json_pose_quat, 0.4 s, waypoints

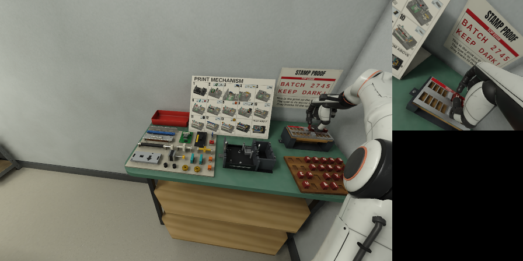R 768 -180 93, 0 0 -100, 99 13 0, 6, tips 24 48 154, 25 84 156, 9 64 89, -14 61 80, -31 59 73. Base. Camera 26 180 535, 77 22 -60, 28 -96 0
{"arm": {"position": [0.768, -0.180, 0.093], "rotation": [0.001, 0.659, 0.752, -0.002], "gripper": 0.006, "thumb": [0.024, 0.048, 0.154], "index": [0.025, 0.084, 0.156], "middle": [0.009, 0.064, 0.089], "ring": [-0.014, 0.061, 0.080], "little": [-0.031, 0.059, 0.073]}, "base": [0.000, 0.000, 0.000]}

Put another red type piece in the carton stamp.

{"arm": {"position": [0.767, -0.180, 0.084], "rotation": [0.002, 0.660, 0.751, -0.002], "gripper": 0.000, "thumb": [0.025, 0.052, 0.152], "index": [0.026, 0.080, 0.154], "ring": [-0.014, 0.062, 0.079], "little": [-0.030, 0.059, 0.073]}, "base": [0.000, 0.000, 0.001]}
